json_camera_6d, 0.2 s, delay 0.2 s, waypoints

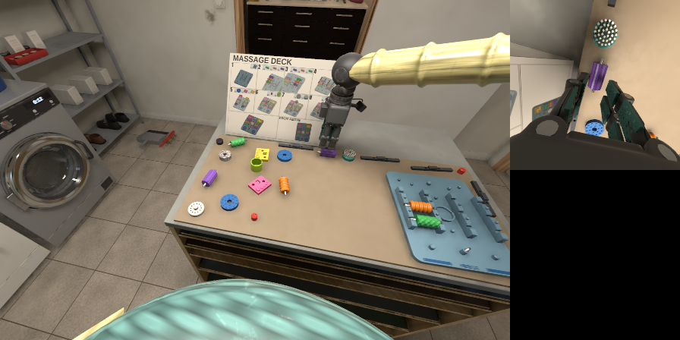R 249 -102 727, 0 69 73, -22 71 -67, 33. Camera 537, 0 -69 -73
{"arm": {"position": [0.249, -0.102, 0.727], "rotation": [0.976, 0.158, -0.151, -0.219, 0.708, -0.672], "gripper": 0.033}}

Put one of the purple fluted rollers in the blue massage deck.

{"arm": {"position": [0.249, -0.097, 0.732], "rotation": [0.976, 0.160, -0.148, -0.218, 0.712, -0.667], "gripper": 0.033}}
